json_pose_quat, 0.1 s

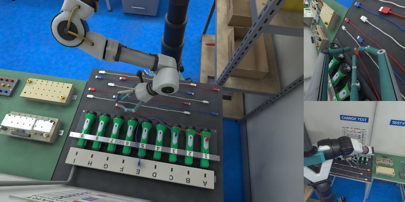R 293 -432 838, -31 -65 -69, 30 63 -72, 25, tips 0 -19 199, 17 9 200, -16 9 200. Base. Camera 668 -429 1594, -39 16 -91, 40 92 0
{"arm": {"position": [0.293, -0.432, 0.838], "rotation": [0.088, -0.203, -0.897, 0.382], "gripper": 0.025, "thumb": [0.000, -0.019, 0.199], "index": [0.017, 0.009, 0.200], "middle": [-0.016, 0.009, 0.200]}, "base": [0.000, 0.000, 0.000]}

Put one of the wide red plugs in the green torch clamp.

{"arm": {"position": [0.294, -0.438, 0.832], "rotation": [0.088, -0.212, -0.895, 0.382], "index": [0.016, 0.009, 0.199]}}
